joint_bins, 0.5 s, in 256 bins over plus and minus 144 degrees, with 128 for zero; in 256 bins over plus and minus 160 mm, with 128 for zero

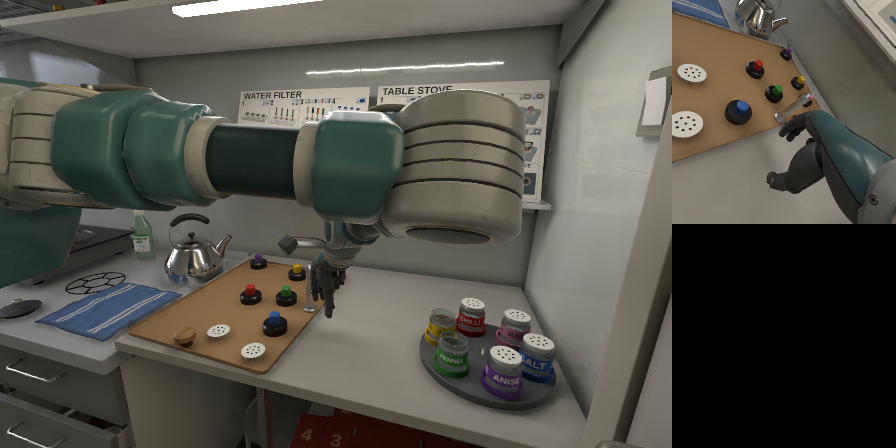R joints 75 88 -101 120 77 -31 -2, 420 -286 954, 0 0 -100, 82 58 0, 58, tips 15 10 124, 24 83 126, 6 84 126, -10 40 66, -21 39 60. Torso joints 786. Base. Camera -174 -502 1303, 92 29 -27, 31 -95 0

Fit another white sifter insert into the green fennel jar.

135 117 116 134 116 128 137 155 128 128 128 128 128 128 128 128 128 128 128 128 128 128 128 127 128 128 128
